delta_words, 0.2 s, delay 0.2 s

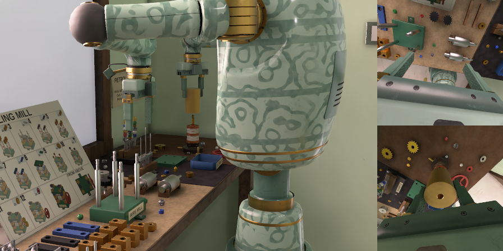R 17 268 2042, 1 100 0, 88 -1 47, 58. L -134 270 1459, -1 100 -1, 35 1 93, 110. Base. Camera 491, 0 19 98, 100 -1 0

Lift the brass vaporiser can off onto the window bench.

R left 35 down 10 near 24 tipaway 0 close 8 L right 0 B500500500
